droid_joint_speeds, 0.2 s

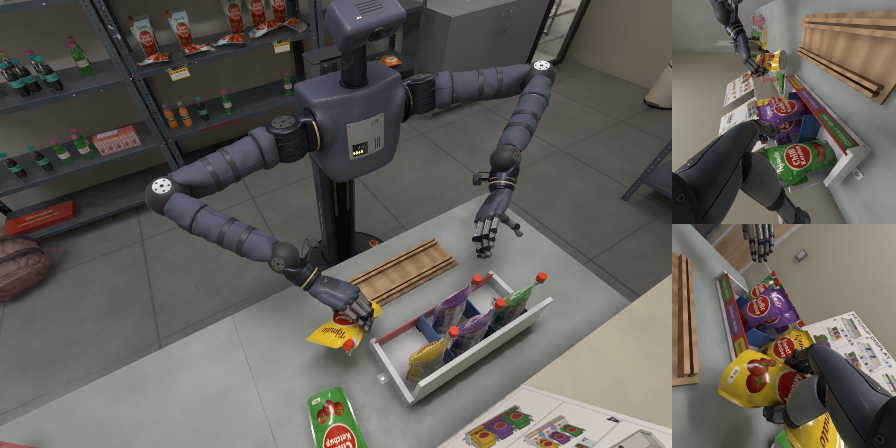R joints 92 83 -109 122 47 -15 16, 520 -280 944, 49 5 -87, 61 70 38, 53, tips 20 13 125, 21 82 125, 4 79 125, -13 87 122, -28 98 105. L joints 107 59 -118 123 45 -22 -11, 550 137 992, 77 0 -64, 0 100 0, 96, tips 15 19 118, 21 -112 121, 4 -113 121, -13 -114 118, -28 -111 97. Torso joints 666. Base. Camera 806 -442 1658, -60 28 -75, 47 88 -5

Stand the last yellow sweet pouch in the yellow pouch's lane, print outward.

[-0.03, -0.09, 0.06, 0.11, -0.39, 0.05, -0.24, 0.60, 0.000, 0.000, 0.000, 0.000, 0.000, 0.000, 0.000, 0.000, 0.000, 0.000, 0.000, 0.000, 0.000, 0.000, 0.000, 0.00, 0.00, 0.00, -0.01, 0.00, 0.00, 0.00, 0.00, 0.000, 0.000, 0.000, 0.000, 0.000, 0.000, 0.000, 0.000, 0.000, 0.000, 0.000, 0.000, 0.000, 0.000, 0.000, 0.000, 0.000, 0.000, 0.00]
